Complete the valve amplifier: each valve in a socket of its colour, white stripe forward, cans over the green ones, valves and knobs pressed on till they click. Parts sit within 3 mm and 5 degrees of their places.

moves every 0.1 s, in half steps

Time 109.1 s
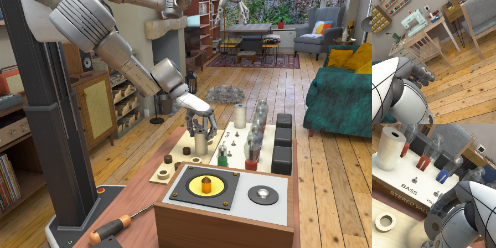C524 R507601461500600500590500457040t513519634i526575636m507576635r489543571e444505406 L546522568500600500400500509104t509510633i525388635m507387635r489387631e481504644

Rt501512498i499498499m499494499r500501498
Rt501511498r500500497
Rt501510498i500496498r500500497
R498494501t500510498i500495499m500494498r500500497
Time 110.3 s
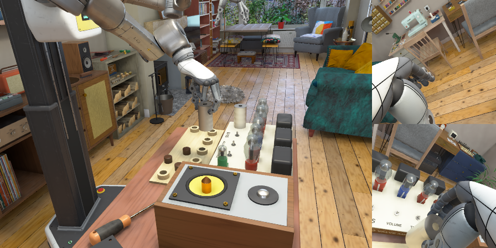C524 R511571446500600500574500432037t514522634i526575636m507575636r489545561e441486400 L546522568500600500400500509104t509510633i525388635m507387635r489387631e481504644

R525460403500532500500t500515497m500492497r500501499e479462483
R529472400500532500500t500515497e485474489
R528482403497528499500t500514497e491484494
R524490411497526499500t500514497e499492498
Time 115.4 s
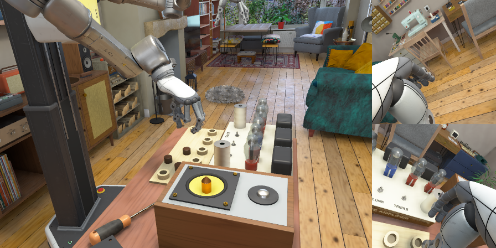C524 R494582436500600499581499441041t514522634i525579635m507580635r490544571e426486392 L546522568500600500400500509104t509510633i525388635m507387635r489387631e481504644

R426550555501462502500
R435566550501460502500
R448576538503462501500
R464584525503466501500e496546508
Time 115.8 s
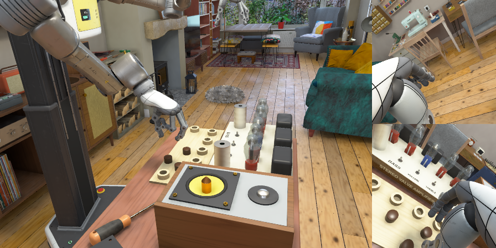C524 R482592446500600499593500464042t514522634i526579635m507580635r489544572e421495391 L546522568500600500400500509104t509510633i525388635m507387635r489387631e481504644

R480574514502472499500
R492552506500480500500
R495528503500490500500
hold
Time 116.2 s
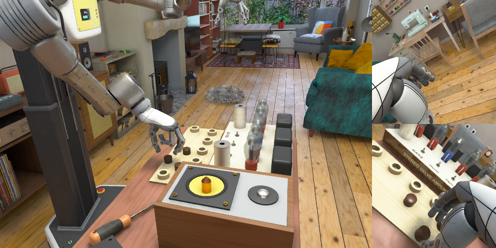C524 R479607448500600499598500481042t514522634i526579635m507580635r489544572e421501393 L546522567500600500400500509104t509510633i525388635m507387635r489387631e481504644

hold
R498514501
R498530501500498500500t500502500i500499500m500498500
R498534501t501505500i500495500m500495500
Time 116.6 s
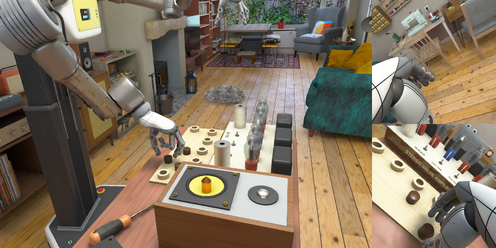C524 R478610449500600500598500482041t514522634i526579635m507579635r489544572e421504394 L546522568500600500400500509104t509510633i525388635m507387635r489387631e481504644

R498528501m500495500
R497516502t501504500i500495500m500495500
R498502501t501503500i500495500m500495500e509500503
Rt500503500i500495500m500495500
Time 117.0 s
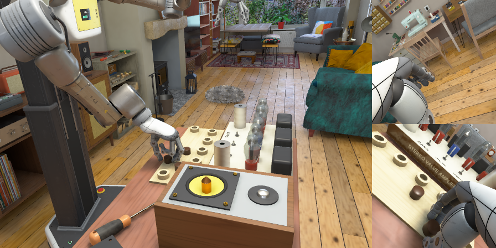C524 R478615449500600500598500483030t515527634i526573635m507573635r489544572e421507395 L546522567500600500400500509104t509510633i525388635m507387635r489387631e481504644

Rt501503500i500495500m500495500
Rt501503500i500495500m500495500
Rt501504500i500495500m500495500
Rt500499500i500495500m500500499
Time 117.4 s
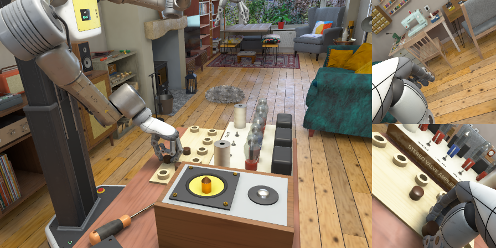C524 R478614449500600500598500483022t515529634i526567636m507568636r489544572e422506395 L546522568500600500400500509104t509510633i525388635m507387635r489387631e481504644

Rt500505499i499498499m500497498
Rt501514496i499496498m500494497r500500497
Rt502521494i499493497m499491497
R498496501500502500500t501516496i499494498m499493498r500500497
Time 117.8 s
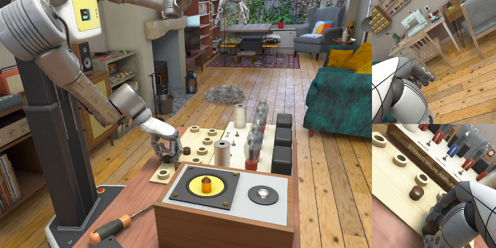C524 R478614449500600500598500483020t515531634i526566635m507567635r489544569e422506395 L546522568500600500400500509104t509510633i525388635m507387635r489387631e481504644

R499478503500506500500t501514496i499493498m500492497r500500497
R505454504500510500500t501514496m500492497r500500497
R520434508500520500500t501514496r500500497
R540424516500530500500t501514496r500501497e536472507
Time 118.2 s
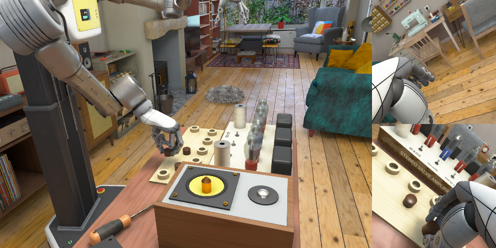C524 R481606449500600500597500474019t515531634i526566635m507567635r489544566e422502394 L546522567500600500400500509104t509510633i525388635m507387635r489387631e481504644

R562430523500534500500t501517496m499491497r500501497e558480521
R579442530498534501500t501519495i498492497m499490496r500501497e571494533
R590458535498536501500t502521494i498490497m500489496r500501497e581510547
R595468536499536498500t501521494e583514554
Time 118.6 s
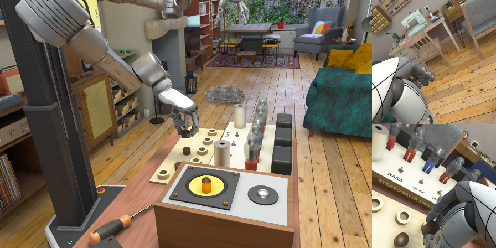C524 R497594455500600500587501450019t515531634i526566635m506567635r489545561e436500400 L546522568500600500400500509104t509510633i525388635m507387635r489387631e481504644

R597476538499536498500t501520494r500501499e584516561
R598482537498536501500t501520493m499489495e582520570
R598488537498536501500t501521493e579522577
R597490535499536498500t501520493e576520582
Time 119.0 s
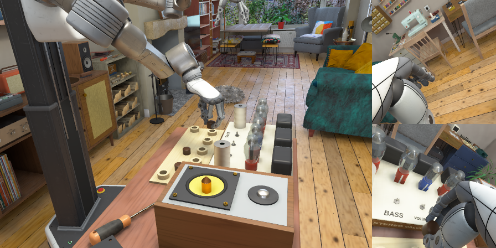C524 R518590462499600501570501429019t515531634i526565635m507567635r489546560e453504413 L546522568500600500400500509104t509510633i525388635m507387635r489387631e481504644

R591494534498534497500t501520494e568522584
R582498531499530498500t501520494e558520581
R560502524499522498500t501520494i498491497
R539502514499514498500t501521494
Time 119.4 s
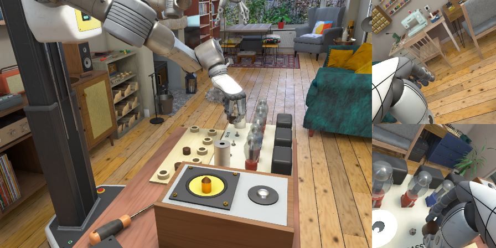C524 R536590468499600500553501415019t515531634i526565635m507567635r489546560e465508429 L546522568500600500400500509104t509510633i525388635m507387635r489387631e481504644

R516500506499508498500t501521494
R503500501t501517495i499492497m500491496
Rt500514496i499494498m500493497
Rt500514496
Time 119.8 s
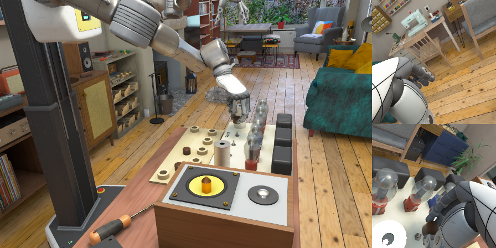C524 R538591469499600500550500413019t515531634i526565635m507567635r489546560e466509432 L546522568500600500400500509104t509510633i525388635m507387635r489387631e481504644

Rt500515496
Rt500515496
R499498498t500515496
R498498497t500515496
Rt500515496
Rt500515496
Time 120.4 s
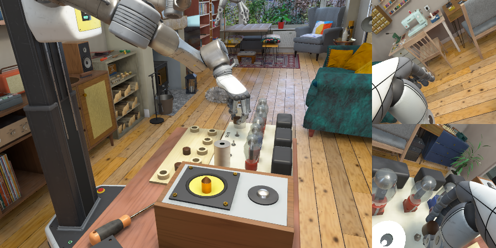C524 R538591468500600500550500413019t515530634i526565635m507567635r489546560e466509431 L546522568500600500400500509104t509510633i525388635m507387635r489387631e481504644

Rt500515496
Rt500515496
R498508501t500515496
R499524498t500515496
R499534498t500515496
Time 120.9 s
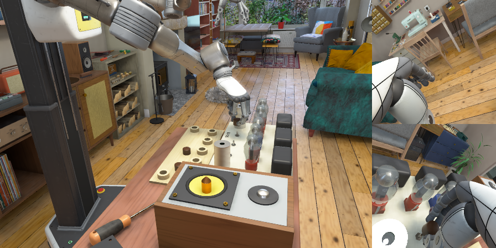C524 R539594468499600500550500413019t515530634i526565635m507567635r489546560e466510432 L546522568500600500400500509104t509510633i525388635m507387635r489387631e481504644

R498532501t500515496
R498526501t500515496
R497522499t500515496
R497518499t500515496e500508510
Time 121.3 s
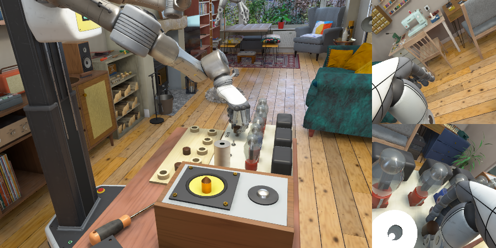C524 R539600468499600500550500413019t515530634i526565635m507567635r489546560e465514434 L546522568500600500400500509104t509510633i525388635m507387635r489387631e481504644

R497514499t500515496e502506511
R498510501t500515496e502506511
Rt500515496
Rt500516496m499492497
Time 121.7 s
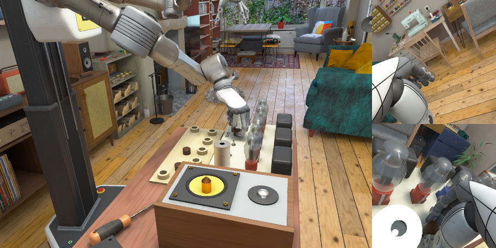C524 R539602468500600500550500413019t515531634i526565635m507567635r489546560e466515435 L546522568500600500400500509104t509510633i525388635m507387635r489387631e481504644

R497502499t500518495i499493498m499491497
Rt500520494i499492497m499490496
R497500499t500510497i499496498m500495498
Rt500499500i499500500m501500500
R497498499i500501500m500501500
Rm500501500
Rt500499500i500501500m500501500
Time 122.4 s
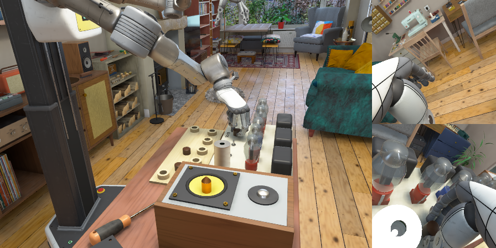C524 R539602468500600500550500413023t515529634i526567635m507568635r489546560e466515435 L546522568500600500400500509104t509510633i525388635m507387635r489387631e481504644

Ri500501500m500501500
R497484499t499495500i500506500m500506500
R496460501t499494500i500510500m500509500r500498505
R496456501t501505500i500496500m500495500r500497511
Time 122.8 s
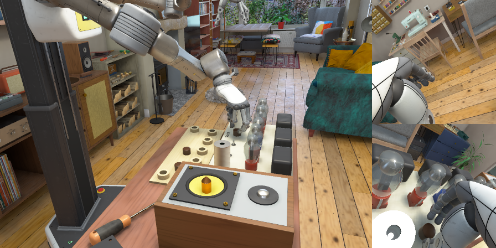C524 R538597468500600500550500413035t514524634i526574635m507575635r489544564e466513434 L546522568500600500400500509104t509510633i525388635m507387635r489387631e481504644

Rt502511500i500490500m500489500
Rt502513500i500489500m500488500
Rt502510500i500496500m500496500
Rt500503500i500497500m500497500
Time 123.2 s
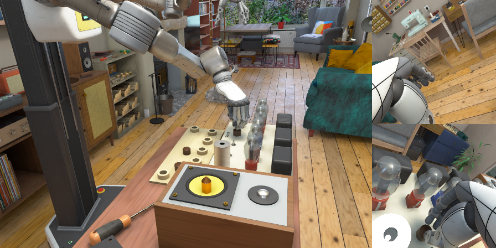C524 R538596468500600500550500413008t517538634i526563635m507563636r489543571e466512433 L546522568500600500400500509104t509510633i525388635m507387635r489387631e481504644

Rt500503500
Rt501510496i499494498m500493497r500500499
Rt500500501i500499500m500499500r500501500
Rt500501500i500499500m500499500
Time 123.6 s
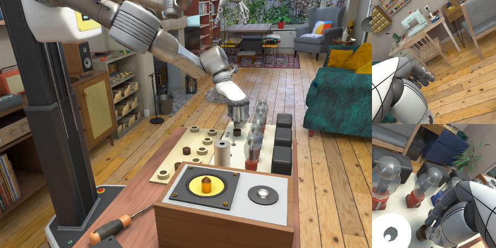C524 R538596468500600500550500413001t517542634i526559635m507559635r489544571e466512433 L546522568500600500400500509104t509510633i525388635m507387635r489387631e481504644

Rt500507498i499497499m500497499r500500498
Rt500499500i500501500m500502500r500499500
R497502499m500503501
R497506499r500500501
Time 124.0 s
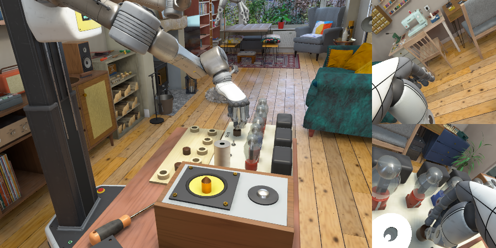C524 R538597468500600500550500413003t517541634i525560635m507560635r489543571e466512433 L546522568500600500400500509104t509510633i525388635m507387635r489387631e481504644

R496512501
R496516501
R496518501
R494524502e501510512
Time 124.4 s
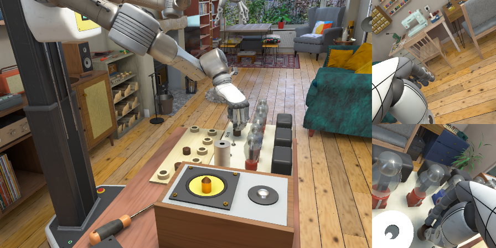C524 R538598468500600499550499413004t517540634i526561635m507560634r489543571e465513433 L545521568500600500400500509104t509510633i525388635m507387635r489387631e481504644

R494532502t500500501e498514511
R493536500m500501502e499518513
R493534500m500502503
R494534499501500502500
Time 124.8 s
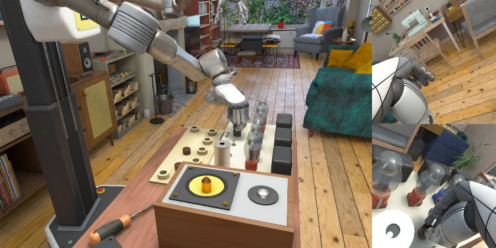C524 R538598468501600500550499413003t517541634i526561635m507560634r489543571e466513434 L545522568500600500400500509104t509510633i525388635m507387635r489387631e481504643

Ri500499500
Rt500499500m500502503
R494524499t499494500i500504500m500507503
R496502501t499493500m501508504
